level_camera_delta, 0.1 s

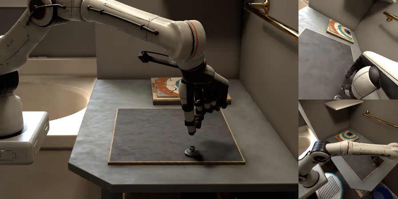R 125 461 1170, 1 100 1, 46 -1 89, 10, tips 21 43 177, 22 87 178, 9 62 106, -14 57 94, -30 55 85. Base. Camera 535, 0 32 95, 100 0 0

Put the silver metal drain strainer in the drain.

R492506458499492501501t500501500i500501500m500500500r500500500l500500500 B500500500
